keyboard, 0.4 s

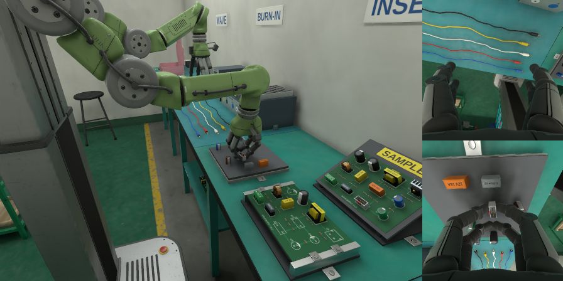R 89 379 673, -7 97 23, -96 0 -29, 8, tips 19 -12 146, 18 12 146, -18 7 145, -18 -6 145. L -52 211 1074, -1 100 0, 46 0 -89, 126, tips 18 74 147, 18 -74 147, -18 -74 147, -18 74 147. Base. Camera 1227, -1 44 90, 100 3 0

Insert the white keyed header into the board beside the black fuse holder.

R> d2 r37 s14 e8 x8 thumb 0 -2 1 index 0 2 1 middle 0 3 1 ring 0 -2 1
